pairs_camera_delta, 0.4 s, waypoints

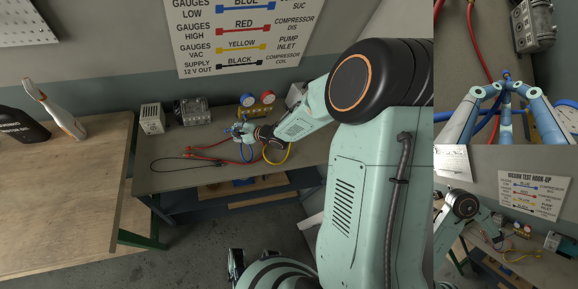R 83 -60 769, -53 -12 84, 44 -89 15, 5, tips 0 -8 148, 6 6 147, -12 8 148. Base. Camera 667, 0 -58 -82

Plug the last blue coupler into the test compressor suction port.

position x=-15 y=-1 z=-4 rotation rx=+0.4 ry=-1.9 rz=-2.0 grip=-1 thumb thumb_x=+0 thumb_y=+18 thumb_z=-10 index index_x=-17 index_y=-12 index_z=-13 middle middle_x=+20 middle_y=-13 middle_z=-13 | base forward=+0 left=+0 turn_left=+0.0
